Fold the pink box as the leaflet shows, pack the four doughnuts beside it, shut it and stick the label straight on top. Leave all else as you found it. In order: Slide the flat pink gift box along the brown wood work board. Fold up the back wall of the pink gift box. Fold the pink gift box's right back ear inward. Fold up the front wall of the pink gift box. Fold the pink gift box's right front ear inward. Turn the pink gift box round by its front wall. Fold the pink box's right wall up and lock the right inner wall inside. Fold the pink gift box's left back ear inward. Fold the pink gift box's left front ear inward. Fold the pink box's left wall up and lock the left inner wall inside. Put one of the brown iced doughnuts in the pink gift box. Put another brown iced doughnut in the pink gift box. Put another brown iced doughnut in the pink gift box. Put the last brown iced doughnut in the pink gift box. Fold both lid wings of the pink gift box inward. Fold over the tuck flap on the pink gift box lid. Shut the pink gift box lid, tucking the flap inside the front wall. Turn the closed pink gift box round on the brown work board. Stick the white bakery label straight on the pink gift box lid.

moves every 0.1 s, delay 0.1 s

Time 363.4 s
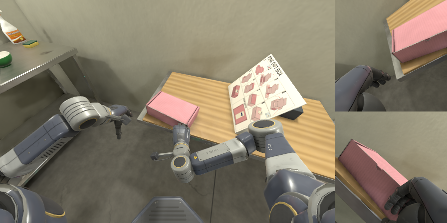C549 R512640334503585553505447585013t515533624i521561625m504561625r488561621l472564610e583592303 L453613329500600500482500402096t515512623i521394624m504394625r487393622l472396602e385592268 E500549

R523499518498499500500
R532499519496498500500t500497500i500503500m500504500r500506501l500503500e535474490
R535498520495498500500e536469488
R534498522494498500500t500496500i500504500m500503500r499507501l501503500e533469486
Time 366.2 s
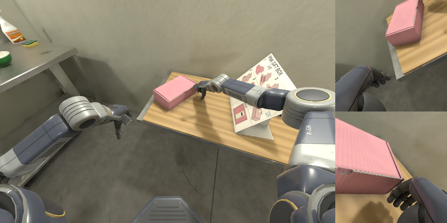C549 R553635404498599514490486598045t515517624i521577625m504577625r487577621l472579610e593563305 L453613329500600500482500402096t515512623i521394624m504394625r487393622l472396602e384592268 E500549

Re501528495
Re498528496
Re497528494
R500499500e494527495
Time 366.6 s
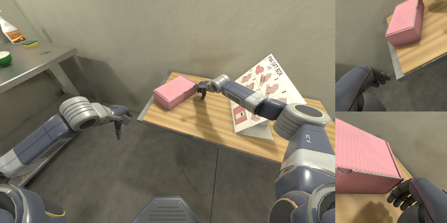C549 R554636404498599514490486598045t515517624i521577625m504577625r487577621l472579610e594576302 L453613329500600500482500402096t515512623i521394624m504394625r487393622l472396602e384592267 E500549

Re492526496
Re490525496
R499497492500499500500t500505500i500495500m500495500r500495500l500497499e496521493
R497491475500495499500e511515484
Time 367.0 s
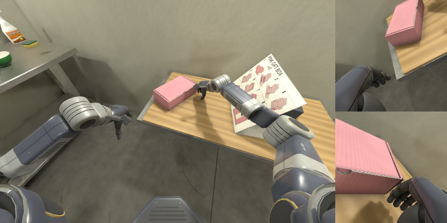C549 R554636404498599514490486599045t515517624i521577625m504577625r487577621l472579610e592587300 L453613329500600500482500402096t515512623i521394624m504394625r487393622l472396602e384592267 E500549

R496486461500492499500t500503500i500499500m500499500l500496500e522511477
R495485455499492500500t501515497i500493498m500497499e524507475
R495487454499491500500t500502500i500498500m500499500e522505475
R495488454499491500500t501511498i500493499m500495499e520504475
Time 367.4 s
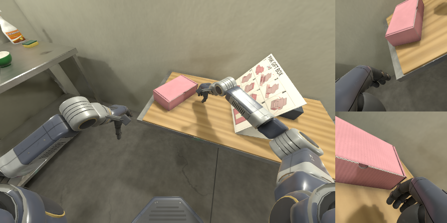C549 R552631390498599513481486597034t515524624i521572625m504573625r487572621l472575609e599592291 L453613329500600500482500402096t515512623i521394624m504394625r487393622l472396602e384592268 E500549

R496489454498491500500t500493502i500503501m500500501e519504474
R497490454498491500500t500494501e517504474
R498490453498491500500e516503473
R498491452498491500500m500501500e516502471
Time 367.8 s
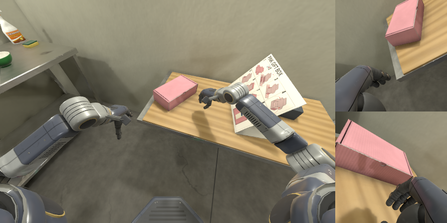C549 R551626371497599512468487594031t515525624i521571625m504571625r487572621l472575609e608595279 L453613329500600500482500402096t515512623i521394624m504394625r487393622l472396602e384592268 E500549

R498491454498494500500e513501474
R497489457496501500500e509499482
R496486458494508499500e507496490
R496485459494511498500e506494495
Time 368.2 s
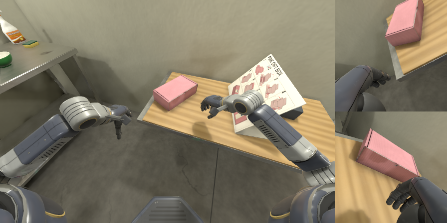C549 R550621352496599510462489592035t515522624i521572625m504572625r487572621l472575609e613596268 L453613329500600500482500402096t515512623i521394624m504394625r487393622l472396602e384592268 E500549

R496485459495512499500e504492498
R496485459494512499500
R497488465495510499500
R498494480497505499500
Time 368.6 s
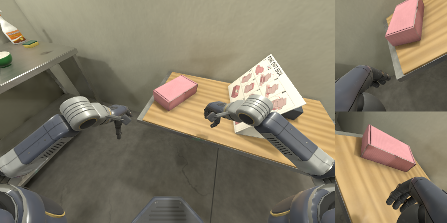C549 R548615334499600503479497598035t515522624i521572625m504572625r487572621l472575609e615594266 L453613329500600500482500402096t515512623i521394624m504394625r487393622l472396602e384592268 E500549

hold
hold
hold
hold
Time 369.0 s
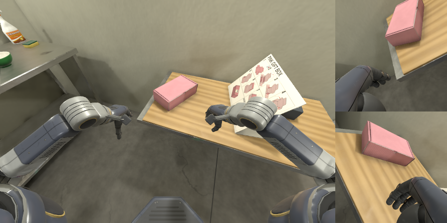C549 R548613330500600501483499599035t515522624i521572625m504572625r487572621l472575609e615593267 L453613329500600500482500402096t515512623i521394624m504394625r487393622l472396602e384592268 E500549

hold
R499499498
hold
R499500499
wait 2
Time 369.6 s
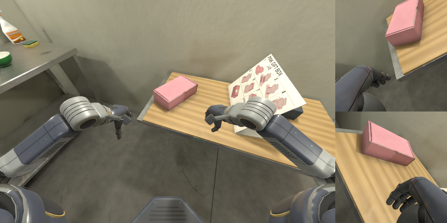C549 R548613329500600500483500599035t515522624i521572625m504572625r487572621l472575609e615593267 L453613329500600500482500402096t515512623i521394624m504394625r487393622l472396602e384592268 E500549

hold
B496497501
B488489502
B478479503
B469470504
